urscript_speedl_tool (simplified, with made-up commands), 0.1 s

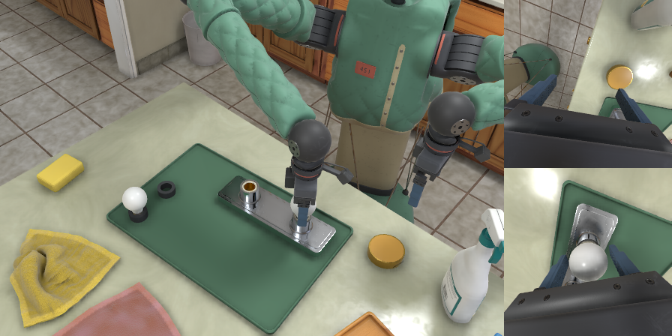R 118 909 772, 0 100 0, -11 0 -99, 76. L 393 850 788, 0 100 0, -61 0 -79, 110. Camera 1004, 0 71 70, 100 0 0

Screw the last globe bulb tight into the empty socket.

right: speedl(in_tool([0.003, 0.002, -0.053, 0.01, 0.00, -0.31]), a=5)
right: rq_move(79)
left: speedl(in_tool([0.000, 0.000, 0.000, 0.00, 0.00, 0.00]), a=5)
left: rq_move(0)
